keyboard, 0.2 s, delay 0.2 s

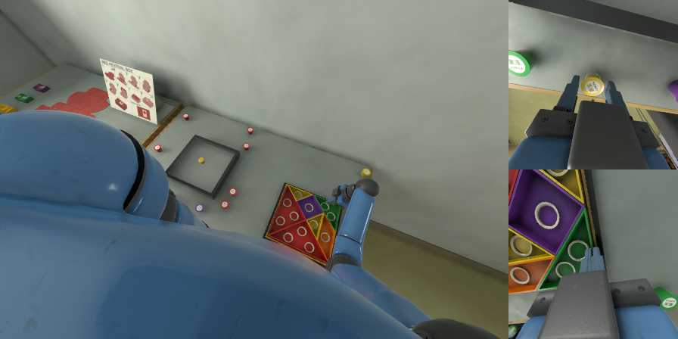R 378 814 279, -24 97 10, 41 0 91, 2. L -438 816 300, 0 100 0, 92 0 -40, 51. Base. Camera 850, 0 87 49, 100 0 0

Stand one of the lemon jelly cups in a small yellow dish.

R> z14 L> r1 x6
